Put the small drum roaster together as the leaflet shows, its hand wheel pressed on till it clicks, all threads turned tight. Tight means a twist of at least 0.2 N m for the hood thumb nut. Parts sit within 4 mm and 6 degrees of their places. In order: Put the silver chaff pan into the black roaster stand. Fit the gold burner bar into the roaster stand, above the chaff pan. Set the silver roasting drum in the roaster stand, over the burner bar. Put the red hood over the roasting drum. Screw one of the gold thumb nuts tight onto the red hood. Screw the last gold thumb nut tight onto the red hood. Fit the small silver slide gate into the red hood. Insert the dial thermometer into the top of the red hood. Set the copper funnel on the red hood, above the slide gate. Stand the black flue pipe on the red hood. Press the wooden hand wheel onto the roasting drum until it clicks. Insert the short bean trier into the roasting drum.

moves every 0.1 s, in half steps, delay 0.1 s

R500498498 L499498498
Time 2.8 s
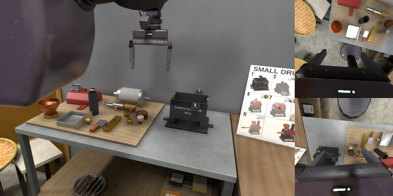C521 R505541422500600500401500514110e552448369 L405526441500600500599500486110e349440393

hold
R503498497
R509494498
R515490499502500500500
R521486499504498499500
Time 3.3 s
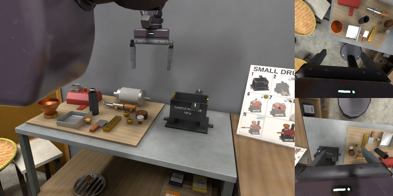C521 R506541422500600500401500514110e553448369 L404526441500600500599500486110e349440393

R527484498504498499500e506490481
R531482499e507486477 L501500496
R533478498504500501500e510490474
R538476496506498501500e514492468
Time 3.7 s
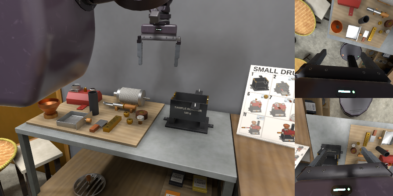C521 R513537422500600503401500513110e555447364 L405526441500600500599500486110e349440393

R540474495506496501500e513492464
R543474493506496501500e513494462
R543472492507496504500e514496458
R542472489507496504500e517498453
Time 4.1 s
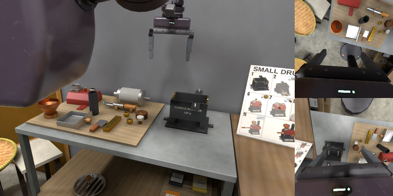C521 R522532422498600508401497510110e559445354 L405526441500600500599500486110e349440393

R538472486509494506500e517504453
R536474486508494508500e518508451
R532478485510492509500e518514451
R528480484512490509500e518520449
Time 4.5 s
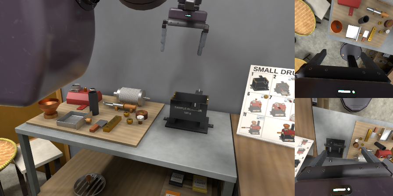C521 R531526419492599514401491505110e564446342 L405526441500600500599500486110e349440393

R522484485512488511500e516524450
R518490486511486513500e514528456 L499498498
R511496488513484513500e518540459
R504502493517482514500e517546463
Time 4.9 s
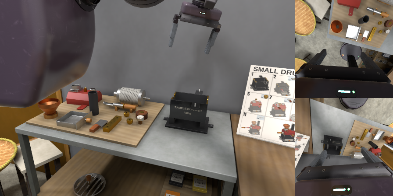C521 R535523417480596522402481494110e568453330 L405526441500600500599500486110e349440393

R495510497517480516500e515550469
R485514501519478517500e512552476
R474518504519476517500e512556484
R463520508521474515500e510560494
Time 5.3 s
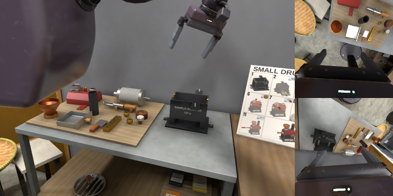C521 R534526417464588530408471474110e572466322 L405526441500600500599500486110e349440393

R450520513523470516500e507562506
R437518514524468514500e506562518
R427516516524466512500e505564524
R413510519526462512500e502562535
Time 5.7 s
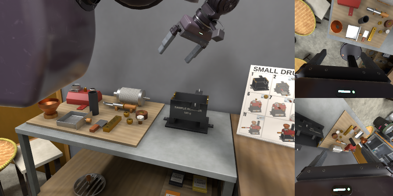C521 R520531422444576534423469445110e574482324 L405526441500600500599500486110e349440393

R405506519528460511500e500558545
R399498518529458507500e496552554
R396496513530458505500e494542562
R393494508530456505500e491530566
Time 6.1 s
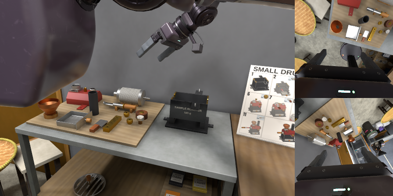C521 R501531425431566530444478420110e574491331 L405526441500600500599500486110e349440393

R393492502530456503500e488522569
R399492495529456499500e485512573
R402494489530456497500e482506570
R407496485530458495500e480496569
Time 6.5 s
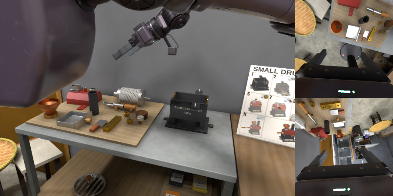C521 R478530426422560518476498403110e571495346 L405526441500600500599500486110e349440393

R414498480528458494500e478486567
R425502476527458492500e477480564
R436506475527460490500e477470562
R444510475525462489500e475466554
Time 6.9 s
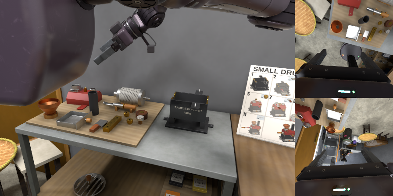C521 R460531422421562505509520402110e566492360 L405526441500600500599500486110e349440393

R453514473524466487500e474464549
R463516475522468487500e473458545
R472518477522470487500e476462540
R482518481519472488500e478462532
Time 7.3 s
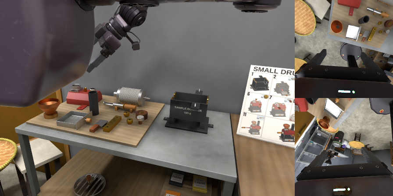C521 R450534417428569497537534414110e561484371 L405526441500600500599500486110e349440393

R488520483517474488500e473458529
R495520486515476487500e476460525
R498518489513480487500e480468522
R502516490513482489500e477468517
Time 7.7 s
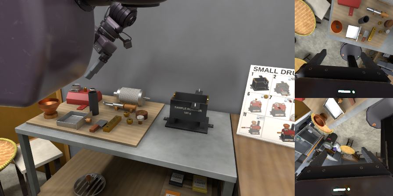C521 R448539414436576492556540428110e556475377 L405526441500600500599500486110e349440393

R504514491511484490500e485472513
R506512493508488492500e488476509
R505510495508490492500e483480510
R505508497506492493500e490484508
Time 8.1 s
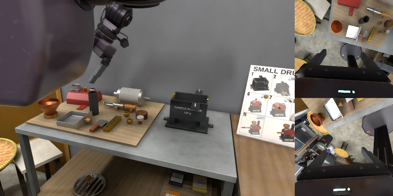C521 R448542413442581492567541438110e553469380 L404526441500600500599500486110e349440393

R505506497503494497500e490490506
R503502497502496499500
hold
hold
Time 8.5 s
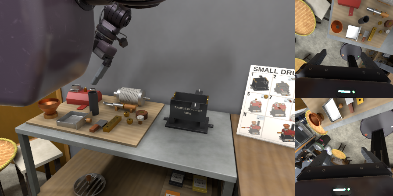C521 R449544412445583492570541442110e551466381 L404526441500600500599500486110e349440393

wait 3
R501498496
hold
hold
R499512506512488501460
R496528516524476503460
R494540525532466505460
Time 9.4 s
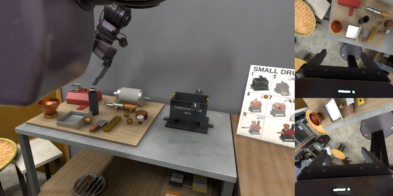C521 R449545413445583493572543446110e551466381 L405526441500600500599500486110e349440393

R493548529538456505500
R494552534544454506500
R494552534544454506460e486516517
R495552532544454506460e479514520
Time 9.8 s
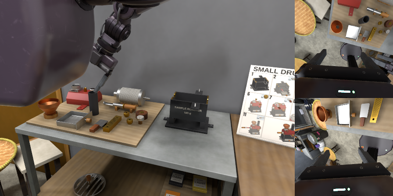C521 R447555420443582498581556485084e548470385 L404526441500600500599500486110e349440393

R493552531544454504466
R493552531545454502500
R494552534547454501500
R494552534547456501500
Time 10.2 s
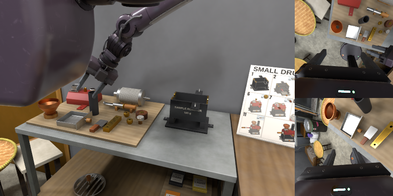C521 R446567428440580504576556533046e543473389 L404526441500600500599500486110e349440393

R494552534548456499500e482540516
R495552532546456496500e480544516
R495552532546456496500e480546514 Le505500503
R494550534548458497500e479542512
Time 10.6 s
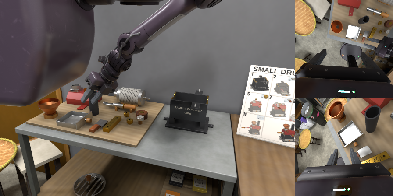C521 R444579435438578511558536573037e539481393 L404526441500600500599500486110e349440393

R493546529544460496500e482546508
R495538523536468496500e487542503
R498528516528476496500e489532502
R500512508517486498500
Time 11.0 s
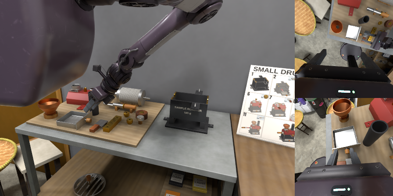C521 R443590442436575517533507594037e535490394 L404526441500600500599500486110e349440393

hold
hold
R496520501
R489542504498498500500
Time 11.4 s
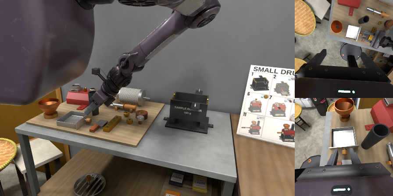C521 R443592444435574518527500596037e535492394 L404526441500600500599500486110e349439393

R487548501
R489542502
R492536500
R494526499
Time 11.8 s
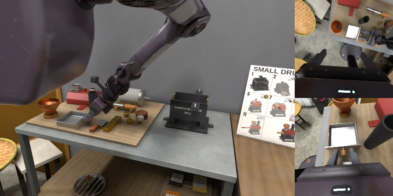C521 R440602445435574517526501597037e529499396 L404526441500600500599500486110e349439393

R497512497
hold
hold
R502498499502500500464
